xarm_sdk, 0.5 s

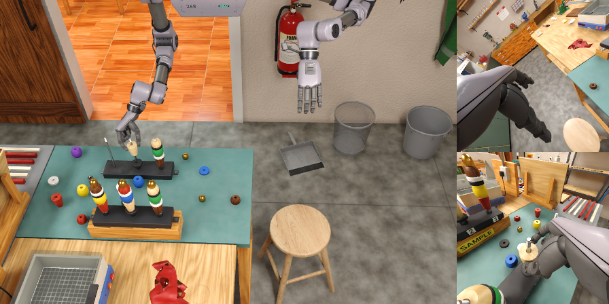R 392 -315 159, 43 26 -86, 38 -92 -8, 20, tips 15 23 124, 23 70 125, 5 45 63, -12 43 55, -28 40 51. L 418 341 433, 0 0 -100, -100 0 0, 96, tips 15 12 123, 26 -105 124, 5 -106 125, -16 -106 122, -40 -102 103. Base. Camera 1636 211 1482, -67 -8 -73, -6 100 -5
right.set_servo_cartesian([391.9, -315.5, 158.8, -174.6, -29.8, 19.8])
right.set_gripper_position(174)
right.move_thumb(15.4, 22.9, 124.3)
right.move_index(22.6, 70.3, 125.3)
right.move_middle(5.0, 44.9, 62.7)
right.move_ring(-11.8, 42.9, 55.3)
right.move_little(-27.7, 39.9, 51.1)
left.set_servo_cartesian([417.9, 340.8, 433.5, 180.0, 0.0, -90.0])
left.set_gripper_position(850)
left.move_thumb(15.0, 12.0, 123.1)
left.move_index(25.9, -105.4, 124.4)
left.move_middle(5.0, -106.2, 125.3)
left.move_ring(-16.1, -106.4, 121.7)
left.move_little(-39.7, -102.0, 103.2)
base.move(0.0, 0.0, 0.0)

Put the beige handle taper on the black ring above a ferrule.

right.set_servo_cartesian([391.7, -315.4, 108.1, -174.7, -29.8, 19.8])
right.set_gripper_position(38)
right.move_thumb(18.1, 37.1, 121.2)
right.move_index(21.6, 56.7, 122.3)
right.move_middle(5.0, 44.4, 62.9)
right.move_ring(-11.7, 42.9, 55.2)
right.move_little(-27.5, 40.0, 51.0)
base.move(0.0, 0.2, 0.0)
